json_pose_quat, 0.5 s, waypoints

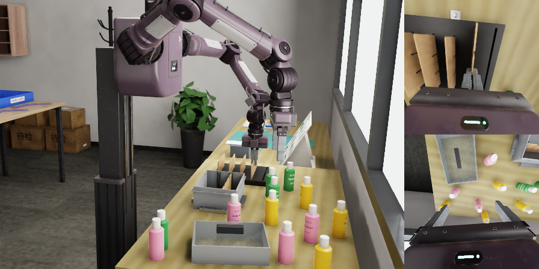R 542 -299 294, 0 0 -100, -19 98 0, 110. L 401 324 70, 0 0 -100, 100 1 0, 3. Base. Camera 621 -1544 624, -23 95 -23, 97 24 2
{"right": {"position": [0.542, -0.299, 0.294], "rotation": [0.000, -0.096, 0.995, 0.001], "gripper": 0.110}, "left": {"position": [0.401, 0.324, 0.070], "rotation": [0.000, 0.705, 0.709, 0.001], "gripper": 0.003}, "base": [0.000, 0.000, 0.000]}

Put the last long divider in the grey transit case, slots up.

{"left": {"position": [0.401, 0.322, 0.090], "rotation": [0.002, 0.706, 0.709, 0.002], "gripper": 0.000}}
